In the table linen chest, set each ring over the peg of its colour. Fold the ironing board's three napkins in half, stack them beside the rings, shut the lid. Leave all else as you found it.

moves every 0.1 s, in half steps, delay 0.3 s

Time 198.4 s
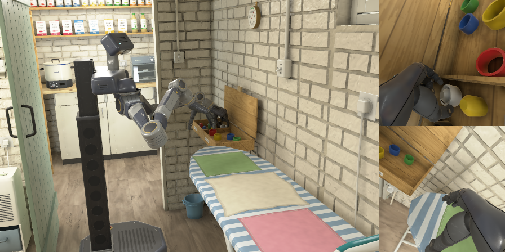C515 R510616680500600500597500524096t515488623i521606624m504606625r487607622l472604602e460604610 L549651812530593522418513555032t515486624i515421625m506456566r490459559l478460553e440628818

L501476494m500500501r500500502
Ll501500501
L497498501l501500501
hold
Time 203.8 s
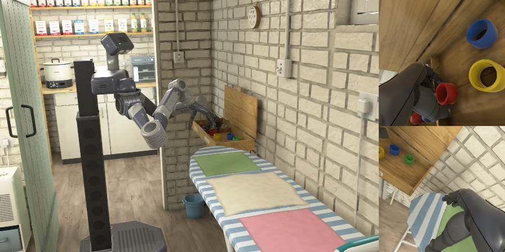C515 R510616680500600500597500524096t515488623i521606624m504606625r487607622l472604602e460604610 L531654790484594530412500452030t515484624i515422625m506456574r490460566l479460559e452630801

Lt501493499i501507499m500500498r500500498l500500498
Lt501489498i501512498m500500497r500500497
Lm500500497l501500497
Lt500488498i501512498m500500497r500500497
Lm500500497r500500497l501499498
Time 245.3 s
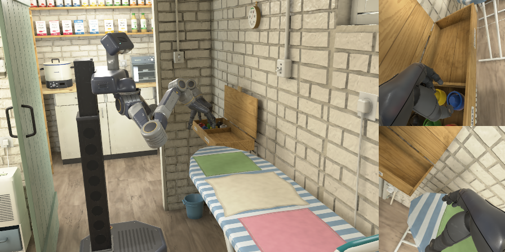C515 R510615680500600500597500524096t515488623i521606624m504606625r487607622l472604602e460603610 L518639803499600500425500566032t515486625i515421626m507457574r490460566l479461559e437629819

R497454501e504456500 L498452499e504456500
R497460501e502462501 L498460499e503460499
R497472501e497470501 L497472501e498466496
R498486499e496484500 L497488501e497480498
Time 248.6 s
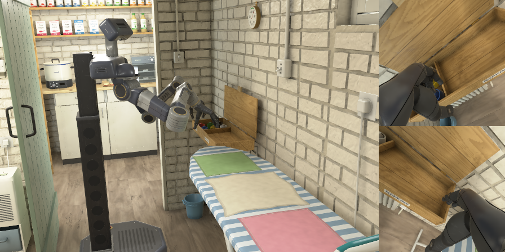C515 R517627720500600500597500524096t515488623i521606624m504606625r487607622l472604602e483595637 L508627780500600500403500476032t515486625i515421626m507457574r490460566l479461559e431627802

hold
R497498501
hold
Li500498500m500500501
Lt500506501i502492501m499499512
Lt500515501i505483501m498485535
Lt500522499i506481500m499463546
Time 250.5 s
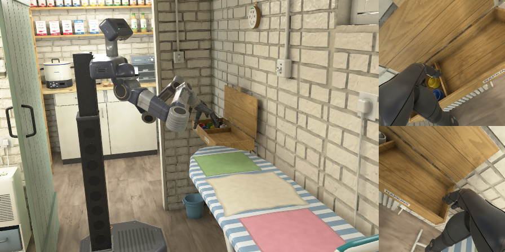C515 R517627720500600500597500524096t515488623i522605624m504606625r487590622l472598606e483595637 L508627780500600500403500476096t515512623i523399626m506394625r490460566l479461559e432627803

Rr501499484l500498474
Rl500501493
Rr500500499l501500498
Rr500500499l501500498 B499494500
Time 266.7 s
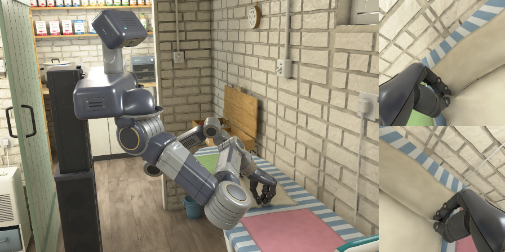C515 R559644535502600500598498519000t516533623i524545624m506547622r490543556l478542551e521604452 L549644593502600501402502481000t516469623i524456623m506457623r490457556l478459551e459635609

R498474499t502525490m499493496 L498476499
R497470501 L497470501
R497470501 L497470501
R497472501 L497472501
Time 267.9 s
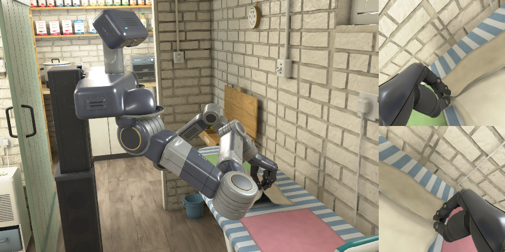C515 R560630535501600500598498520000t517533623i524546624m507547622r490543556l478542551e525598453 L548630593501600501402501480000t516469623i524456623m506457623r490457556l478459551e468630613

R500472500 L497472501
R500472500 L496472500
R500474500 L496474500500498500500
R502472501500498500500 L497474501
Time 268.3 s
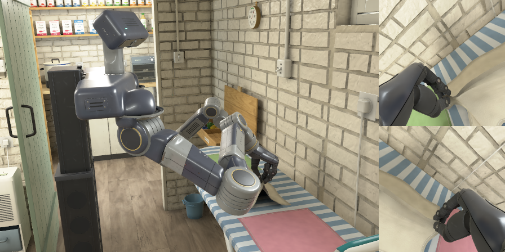C515 R560624535501600500598499522000t517533623i524546624m507547622r490543556l478542551e527595453 L548624593501600500402501479000t516469623i524456623m506457623r490457556l478459551e473628615

R500474500 L497472501
R500472500 L497472501
R502472501500498500500e509476501 L497472501500498500500
R503472499e508478503 L496474500
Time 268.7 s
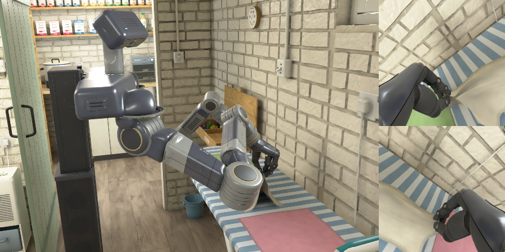C515 R561618535500600500597500522000t517533623i524546624m507547622r490543556l478542551e528592454 L548618593501600500403501478000t516469623i524456623m506457623r490457556l478459551e477625616

R503474499 L496472500499498502500
R500476500 L496474500
R500484500 L497484501e511486509
hold
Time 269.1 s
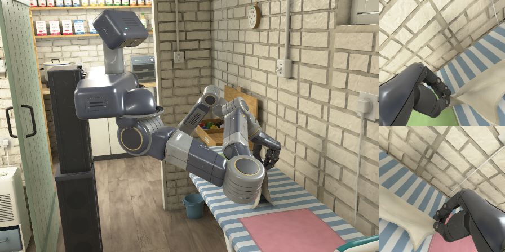C515 R562613535500600500597500523000t517533623i524546624m507547622r490543556l478542551e530588455 L548613593500600500403500477000t516469623i524456623m506457623r490457556l478459551e481621617

R497498501
hold
hold
hold
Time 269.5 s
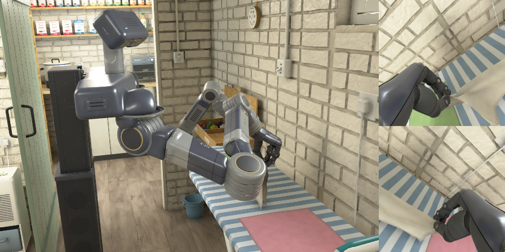C515 R562610535500600500597500523000t517533623i524546624m507547622r490543556l478542551e531587455 L547610593500600500403500476000t516469623i524456623m506457623r490457556l478459551e484618619

hold
L498500499
hold
hold
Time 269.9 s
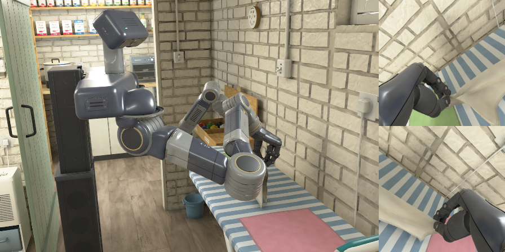C515 R562610535500600500597500523000t517533623i524546624m507547622r490543556l478542551e531587455 L547610593500600500403500476000t516469623i524456623m506457623r490457556l478459551e484618619

hold
hold
hold
hold
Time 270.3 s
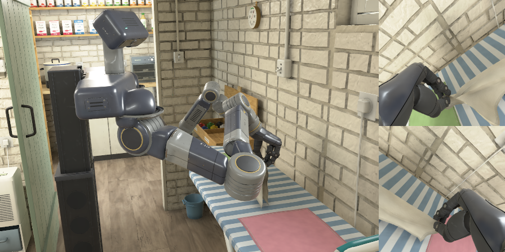C515 R562610535500600500597500523000t517533623i524546624m507547622r490543556l478542551e531587455 L548610593500600500403499476000t516469623i524456623m506457623r490457556l478459551e484618618

R498490499 L497490501
R498482499 L497482501
R498480499 L497480501
R498482499 L498482503
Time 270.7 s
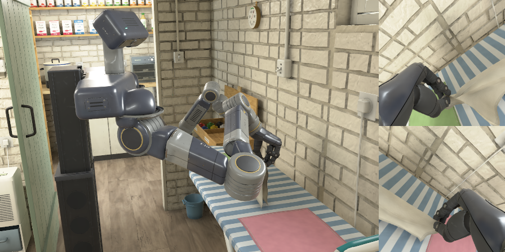C515 R562610535500600500597500523000t517533623i524546624m507547622r490543556l478542551e531587455 L548610593500600500403499476000t516469623i524456623m506457623r490457556l478459551e484618618

R498488499 L499488502
hold
R498498499
hold
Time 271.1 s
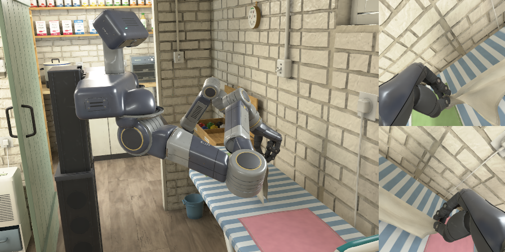C515 R562606535500600500597500523000t517533623i524546624m507547622r490543556l478542551e532585456 L548606594500600500403500476000t516469623i524456623m506457623r490457556l478459551e486616619

hold
B500501500
B500505500
B500512500
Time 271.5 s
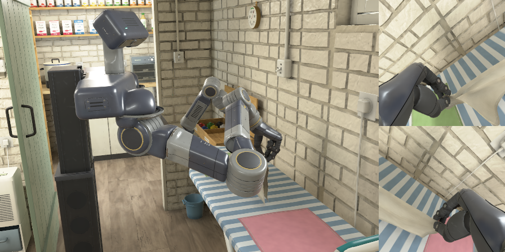C515 R562605535500600500597500523000t517533623i524546624m507547622r490543556l478542551e532585456 L548606594500600500403500476000t516469623i524456623m506457623r490457556l478459551e487615619

B500518500
B500524500
B500529500
B500535500
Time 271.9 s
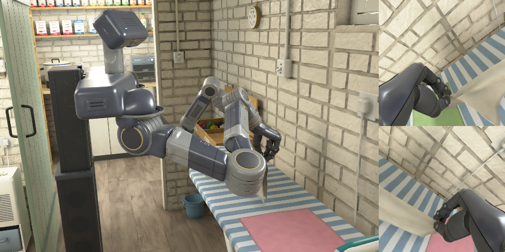C515 R562606537500600500597500523000t517533623i524546624m507547622r490543556l478542551e531585458 L547605596499600500403500476000t516469623i524456623m506457623r490457556l478459551e486615621

B500540500
L496498502 B500544500
B500549500
B500553500
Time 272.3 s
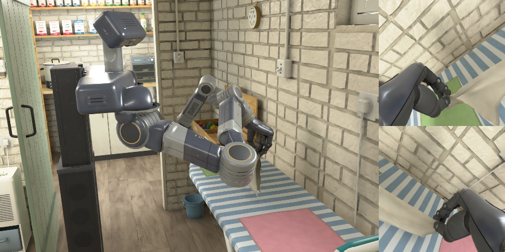C515 R558605551500600500597500523000t517533623i524546624m507547622r490543556l478542551e528584471 L544606610500600500403500476000t516469623i524456623m506457623r490457556l478459551e483616633

B500557500
B500561501
B500564501
B500566500
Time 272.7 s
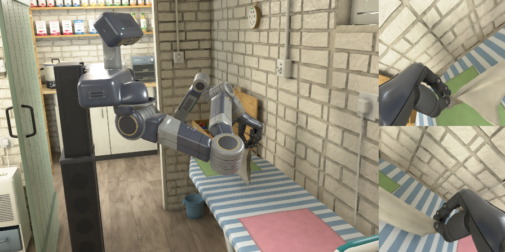C515 R553605573500600500597500523000t517533623i524546624m507547622r490543556l478542551e523585491 L538605632500600500403500476000t516469623i524456623m506457623r490457556l478459551e478615654

B500568500
B500570500
B500571500
B500572500
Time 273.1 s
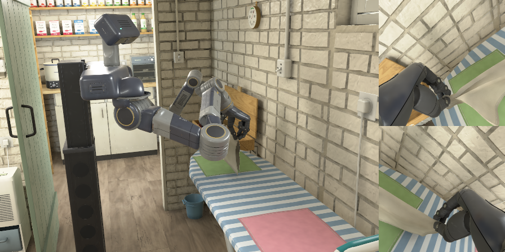C515 R546605601500600500597500523000t517533623i524546624m507547622r490543556l478542551e516585519 L531605660500600500403500476000t516469623i524456623m506457623r490457556l478459551e471615682

B500572501
B500571501
B500570500
B500569500
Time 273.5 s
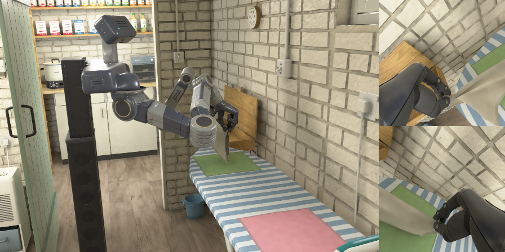C515 R538605632500600500597500523000t517533623i524546624m507547622r490543556l478542551e509585550 L523605691500600500403500476000t516469623i524456623m506457623r490457556l478459551e463615712

B500568500
B500566500
B500562500
B500559500
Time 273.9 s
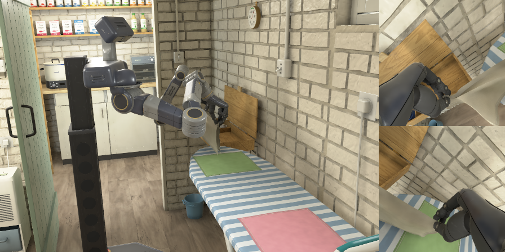C515 R530605663500600500597500523000t517533623i524546624m507547622r490543556l478542551e501585580 L516605722500600500403500476000t516469623i524456623m506457623r490457556l478459551e456615743

B500555500
B500551500
B500547500
B500543500
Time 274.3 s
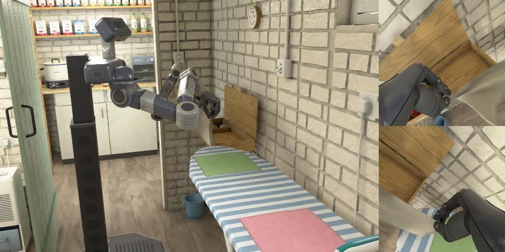C515 R524605690500600500597500523000t517533623i524546624m507547622r490543556l478542551e494585608 L509606748500600500403500476000t516469623i524456623m506457623r490457556l478459551e449615770

B500537500
B500531500
B500526500
B500521500
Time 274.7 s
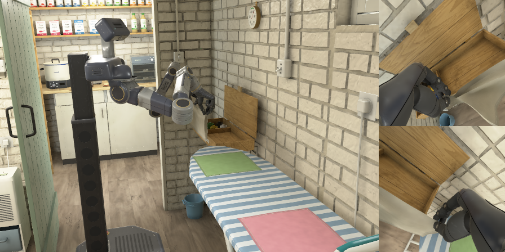C515 R519605710500600500597500523000t517533623i524546624m507547622r490543556l478542551e489585628 L504606768500600499403500476000t516469623i524456623m506457623r490457556l478459551e444615791

B500515500
B500509501
hold
hold
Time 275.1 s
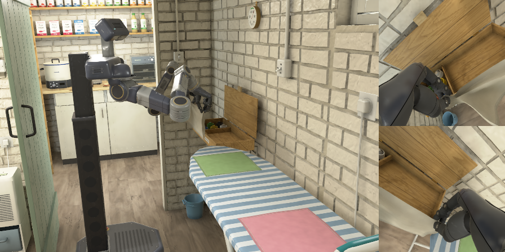C515 R516605719500600500597500523000t517533623i524546624m507547622r490543556l478542551e486585640 L501606778500600499403500476000t516469623i524456623m506457623r490457556l478459551e441615803

hold
hold
hold
hold
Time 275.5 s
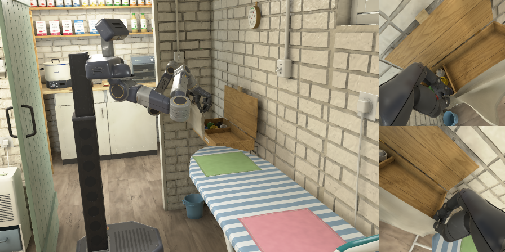C515 R516605721500600500597500524000t517533623i524546624m507547622r490543556l478542551e486585642 L501605780500600500403500476000t516469623i524456623m506457623r490457556l478459551e440615805

hold
hold
hold
hold
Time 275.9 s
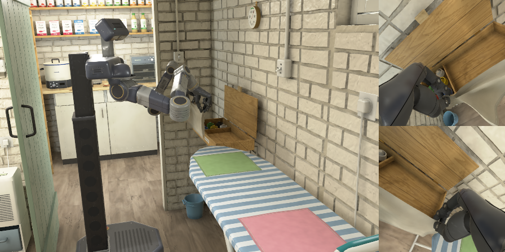C515 R516605721500600500597500524000t517533623i524546624m507547622r490543556l478542551e486585642 L501605780500600500403500476000t516469623i524456623m506457623r490457556l478459551e440615805

R496514495 L496516495
R495532490 L496532491
R496538488 L497536489
R496536488 L498536492
R497536493 L499538494501500498500
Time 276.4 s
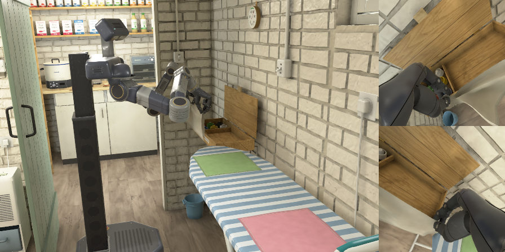C515 R515608721500600500597500524000t517533623i524546624m507547622r490543556l478542551e485585642 L501608779499600500403499476000t516469623i524456623m506457623r490457556l478459551e439616805

R498538496 L497538498
R498540499e487518490 L497540501
R500540500 L500542500
R502540501 L502540501
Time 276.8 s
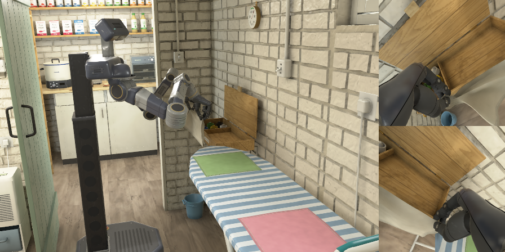C515 R515616719500600500597500524000t517533623i524546624m507547622r490543556l478542551e482591639 L501617777500600500403500476000t516469623i524456623m506457623r490457556l478459551e434622802

R502540501 L502538501
R503536499 L502536501
R504532500 L503532502
R510528504501500498500 L510528504501500498500
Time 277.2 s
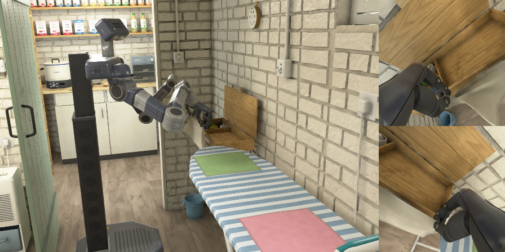C515 R516626719500600500597500524000t517533623i524546624m507547622r490543556l478542551e479596637 L501626778500600500403500476000t516469623i524456623m506457623r490457556l478459551e427627800

R517524506502500497500e497506498 L517526506502500497500
R527522505501500494500 L528522508501500494500
R535520508501500494500 L534518510501502494500
R536516511500500496500 L534516510501502494500
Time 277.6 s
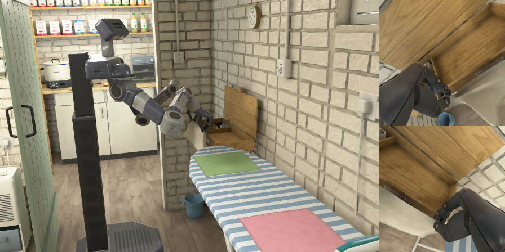C515 R517632719500600500597499524000t517533623i524546624m507547622r490543556l478542551e477600637 L503632778500600500403500476000t516469623i524456623m506457623r490457556l478459551e423630798

R534512510501500494500 L534512510501500494500e509492508
R532508508501500494500 L534508510501500494500
R534508507501500494500 L532506508501500494500
R534506507501500494500 L532506508501500494500
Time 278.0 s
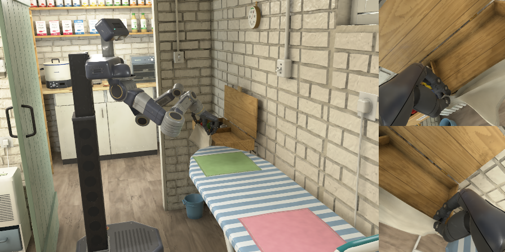C515 R526637721504600501597495524000t517533623i524546624m507547622r490543556l478542551e477601639 L511637780505600502403505477000t516469623i524456623m506457623r490457556l478459551e422631798

R532506508501500494500e510494511 L534506510501500494500
R535504508501500494500 L534506510501500494500
R537504509501500494500 L535504508500500496500
R537502509501500494500 L537502509501500494500
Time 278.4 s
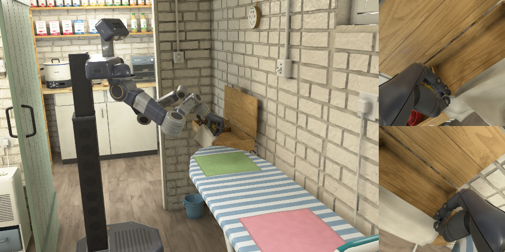C515 R534639723508600502597491524000t517533623i524546624m507547622r490543556l478542551e478601641 L519639782509600503403509477000t516469623i524456623m506457623r490457556l478459551e425629800

R532500508501500494500 L534500510501500494500
R520498505 L519498507
hold
hold
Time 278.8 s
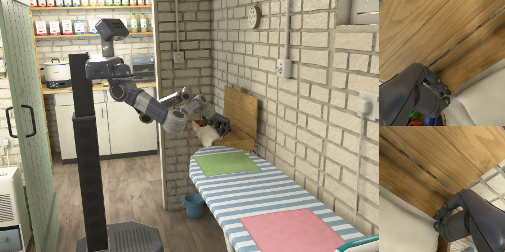C515 R542640725513599503596487524000t517533623i524546624m507547622r490543556l478542551e480600644 L528640784512599504404513477000t516469623i524456623m506457623r490457556l478459551e429627800

hold
hold
L498500499
R497500501
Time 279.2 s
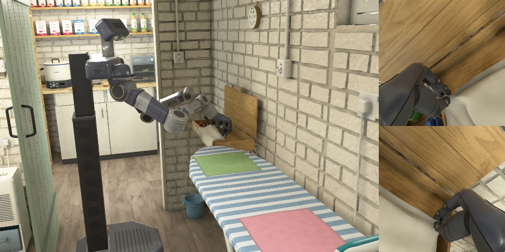C515 R544640726514599504596486524000t517533623i524546624m507547622r490543556l478542551e481600645 L530640785513599504404514477000t516469623i524456623m506457623r490457556l478459551e430626800

hold
R497500501
hold
hold
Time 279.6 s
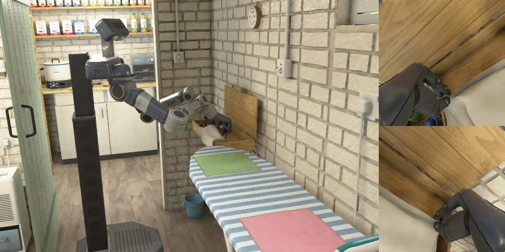C515 R544640726514599504596486524000t517533623i524546624m507547622r490543556l478542551e481600645 L530640785513599504404514477000t516469623i524456623m506457623r490457556l478459551e430626800

hold
hold
hold
hold
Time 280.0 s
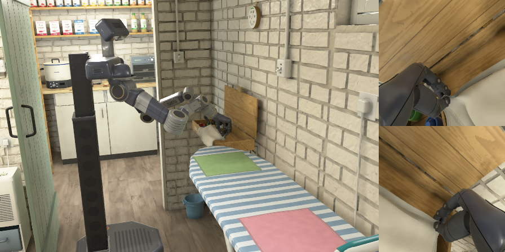C515 R544641726514599504596486524000t517533623i524546624m507547622r490543556l478542551e481600645 L530640785513599504404514477000t516469623i524456623m506457623r490457556l478459551e430626800

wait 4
R509500496 L508500498501506498500
R519502493501500498500 L519502496502512497500
R523502493500500496500 L525504494502516497500
R525504494500500496500 L524502496502516497500
R523504498e506494506 L522502499504516498500
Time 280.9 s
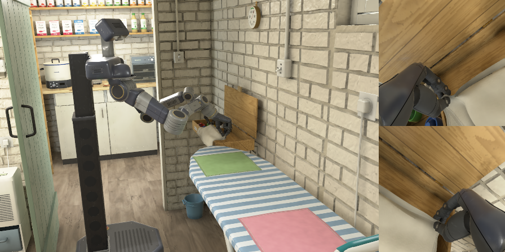C515 R545641726514599504596486524000t517533623i524546624m507547622r490543556l478542551e481600645 L531640784514599504403514478000t516469623i524456623m506457623r490457556l478459551e430626800

R521504501500500496500e507492507 L521504501504514498500
R522504502 L521504504502510497500
R521504504500500496500 L522506507503508495500
R523506505 L522506507503506495500
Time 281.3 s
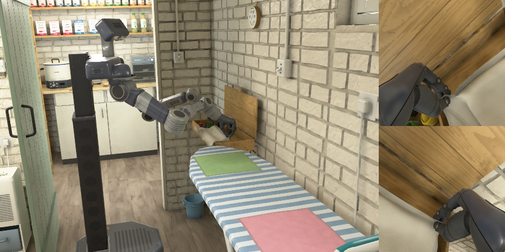C515 R551642725516599504596484524000t517533623i524546624m507547622r490543556l478542551e481600646 L536641783516599504402516490000t516469623i524456623m506457623r490457556l478459551e432624801

R523508505502500497500 L522506507502506497500
R521506504501500494500 L521506508502506497500
R521508504 L519508507500506496500
R518510504500500496500 L517510506500506496500t502476491e508488505
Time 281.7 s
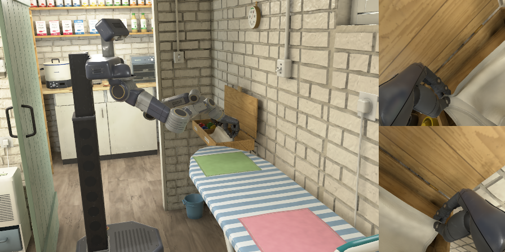C515 R556643726518598504595481524000t517533623i524546624m507547622r490543556l478542551e482599648 L542643784519598505402519497000t516469623i524456623m506457623r490457556l478459551e434622802

R517510503 L517512506502504497500e508488505
R515514502502500497500 L516514505502502497500
R515516502500500496500 L512518503500500496500
R512520503500500496500 L511520505500500496500
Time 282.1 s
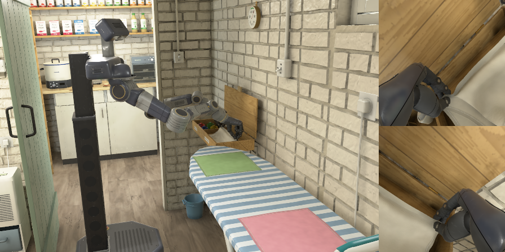C515 R561645727521598505595478524000t517533623i524546624m507547622r490543556l478542551e483600651 L547645786521598505402521502000t516469623i525456624m506457623r490457556l478459551e436620803

R511520502502500497500 L510520504502500497500
R506512501502502497500 L505512503
R500502500
hold
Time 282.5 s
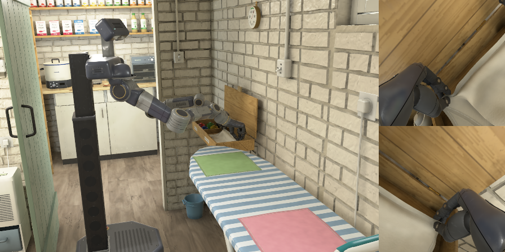C515 R565649728524597506594475524000t517533623i524546624m507547622r490543556l478542551e483601653 L551649787524597506403524503000t516469623i525456624m506457623r490457556l478459551e437619802

hold
R497506498 L496506500501500498500
R497512498 L496514500
R497514498499500497500 L496518500499500497500
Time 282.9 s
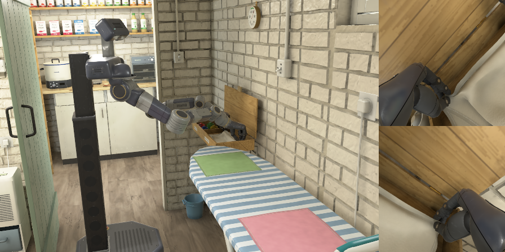C515 R566651729525597507594474523000t517533623i524546624m507547622r490543556l478542551e482602654 L552651787525597507403525503000t516469623i525456624m506457623r490457556l478459551e438619802

R496514500 L496516500
L497508501501500498500
L497502501
hold
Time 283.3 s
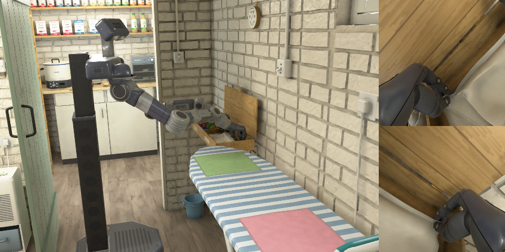C515 R566653728526596507594473523000t517533623i524546624m507547622r490543556l478542551e482604654 L551653787526596507403526503000t516469623i525456624m506457623r490457556l478459551e436621801

hold
hold
Rt501521492i496492496m498496498r500499501 Lt502479493i496507497m499505496r500500501l500500501
Rt500510497i499503500m499505501r500498504l501498503 Lt500489497i498495500m500493500r500500503l501502502
Rt499498501i501515502m500516503r500498508l501498506 Lt499500501i500484502m501481502r500502507l501502504
